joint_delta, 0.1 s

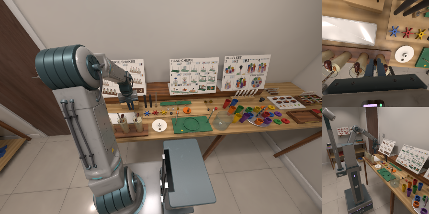R joints 76 24 -15 108 7 53 -15, 73 -457 185, -2 7 -100, -98 -18 0, 9. Torso joints 524. Base. Head -95 47. Camera -83 70 736, -6 -69 -73, -100 8 0

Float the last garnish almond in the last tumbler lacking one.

R508449472568499490527499 B500500500 E501500
